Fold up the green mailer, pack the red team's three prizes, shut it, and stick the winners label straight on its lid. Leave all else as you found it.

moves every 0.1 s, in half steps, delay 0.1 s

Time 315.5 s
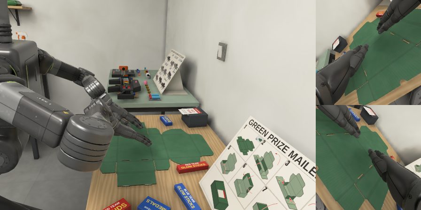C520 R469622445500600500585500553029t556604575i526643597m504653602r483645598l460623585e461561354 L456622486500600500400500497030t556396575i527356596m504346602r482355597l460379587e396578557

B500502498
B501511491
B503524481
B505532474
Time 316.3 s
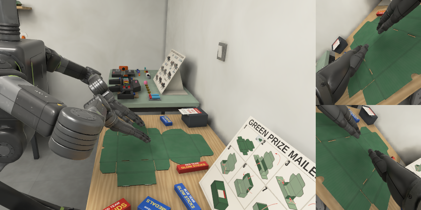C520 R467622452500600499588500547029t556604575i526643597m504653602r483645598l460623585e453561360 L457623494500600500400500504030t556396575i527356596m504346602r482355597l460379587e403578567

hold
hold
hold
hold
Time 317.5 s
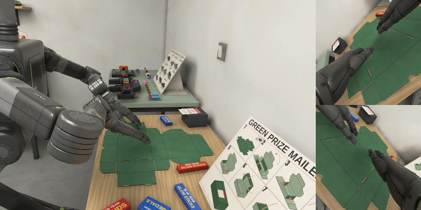C520 R467622450500600500588500547029t556604575i526643597m504653602r483645598l460623585e453561360 L457622492500600500400500504025t576434600i520374614m503414624r485399620l464400602e403578567

Lt442577524i496520510m504543455r505560449l515562460
Lt455545507i498510504r502520461l512526462
Lt474522497m500502492r501503486l505503480
Lt489508497m500500495r500501494l501500493
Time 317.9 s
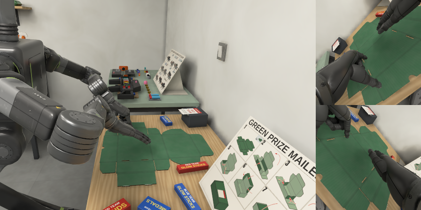C520 R467622450500600500588500547029t556604575i526643597m504653602r483645598l460623585e453561360 L457622492500600500400500504064t523506625i515397625m506457579r490460571l478462564e403578567

Lm500500496
Rt503498501i499499502m500499501 Lr500500498
Rt519481511i496491510m500483513r500492507l500499501 Lt499501500r500500499
Rt521453530i492478520m500430522r502450523l503478515 Lm500500499
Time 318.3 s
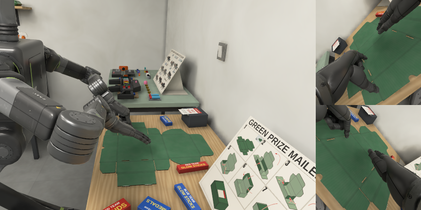C520 R467622450500600500588500547030t561600577i525641600m504649606r483643599l460622586e453561360 L457622492500600500400500504070t515512623i515397625m506457575r490460567l479461560e403578567

Rt500424544i490468523m501398491r505408503l511437514
Rt457409541i493472517m502414461r507408464l518421484
Rt445427522i497483508m502458455r505446447l514442462
Rt457457505m501491477l511477461
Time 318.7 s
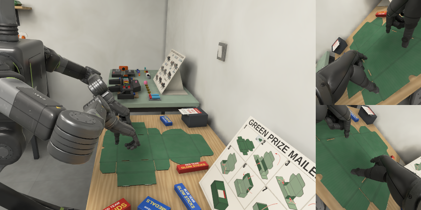C520 R467622450500600500588500547054t540507626i516608623m506545584r490541580l475541579e453561360 L457622492500600500400500504070t515512623i515397625m506457574r490460566l479461560e403578567

Rt481480497m501498493
Rt491492498m500499495r500500496l502500494
Rt493497499l501500498
R510498496501496499500t494508501i499488502m500500497 L510498508499506499500t500490502i500506501
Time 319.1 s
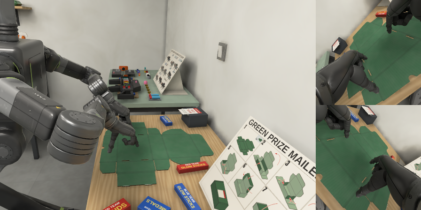C520 R467622450500600500588500547071t519488623i516606624m506543576r490541566l479539561e453561360 L457622492500600500400500504070t515512623i515397625m506457574r490460566l479461560e403578567

R530500489503488497500t497511501i499483499l500500499 L530500521499516496500t500484502i500511501
R551502481503482497500t499511501i499483496 L548502535499524496500t500485500i500511500
R558502477504480496500t500509499i500488489 L555502540499528496500t500489495
R562500476504478496500t500510494i501489485 L557500543497530494500t500491489i500507491
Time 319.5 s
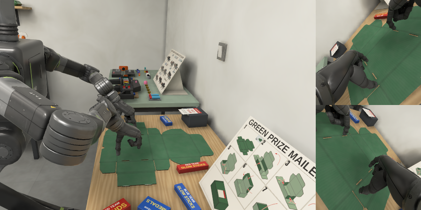C520 R476623447502600502583497556048t515501624i515585620m506543574r490541566l479539560e450558354 L466623498502600499402502519046t515495624i515410626m506457574r490460566l479461560e400574571

R562500476503478494500t500512486i500496492 L559500544496530493500t501489483i500511483
R563502478505478493500t501511484i501497493e492476483 L560502546496530493500t501493488i501511483
R562504476506476495500t500504491i501498497 L560502543497530494500t500495492i500502492
R564502475504476496500t500503496i500499499 L560502543497530494500t499500499i499498500
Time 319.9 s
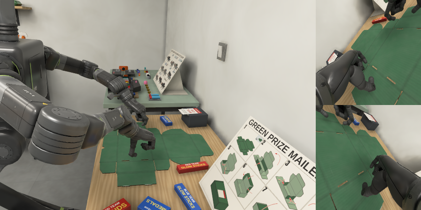C520 R489624442505600506572493569031t516514609i516578608m506543574r490541566l479539560e449553350 L479624507506600496408507539030t516485608i516422609m506457574r490460566l479461560e399568574

R564502475504478496500t499505499i500495499m500500499r500500499l500500499 L559502544497530494500t500495499i500504501m500500499r500499498l500499499
R561500478504478496500t500501498i500499500m500501500r500500501l501500500 L557500543496530493500t500499499i500502498m500499500r500499500l500499500
R556500479504478496500t500502500i501497498m500500499r500499500 L555500540498528491500t501495499i501505498m500500499r500500499l500500499
R551500481504482496500t501499498i500502499m500500501r500500501 L548502535499526493500t500491498i501509497m500500497r500500497l500500498
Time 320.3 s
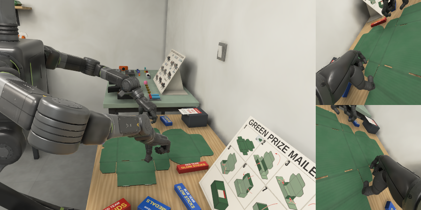C520 R501625438506599509562490578028t515517608i516576608m506544574r490540566l479539559e449549351 L490624515508599493417511555027t516482607i516424609m506456574r490459566l479461559e401565574

R546500483503484494500i500502500 L542500532499524496500t500502500i500499499m500500501r500501500l500500501
R533500486502488496500e508498512 L531498523499518496500t500504500r500500501e521504484
R516498494e505500506 L514498509m500500502
R500498500501498499500e503500503 L501498501
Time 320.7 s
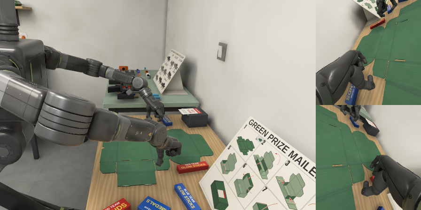C520 R510625435507599511553486584029t516516607i516578608m506544575r490540566l479539560e451547353 L498625521510599490426514566027t516482607i516424607m506456574r490460566l478461560e406566571

hold
L497496500500500500500
hold
hold
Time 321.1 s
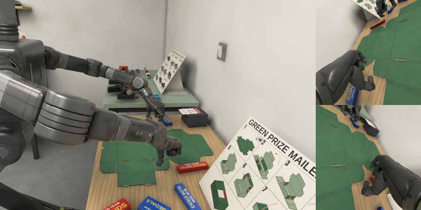C520 R510625435508599512553486584029t516516607i516578608m506544575r490540566l479539560e452546353 L498625521511599490427514566028t516483607i516423607m506456574r490460566l478461560e406566571

R499528501 L500530500
R499558501 L499560501
R499564499 L497566500
R500542500 L500540500
